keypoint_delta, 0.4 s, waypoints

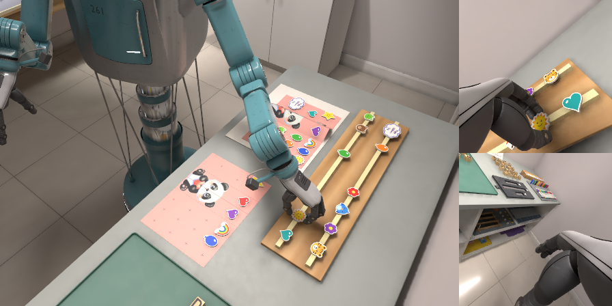R -541 610 666, 0 100 0, -32 0 -95, 96, tips 15 -12 123, 21 106 124, 4 106 125. L 174 747 485, 0 100 0, -90 0 44, 31, tips 15 -22 125, 21 -67 126, 4 -69 126. Base. Camera 781, 0 73 68, 100 0 0

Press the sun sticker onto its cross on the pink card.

R500500500 L499492500515501494487501507t501495499i500504498m500501499 B500500500
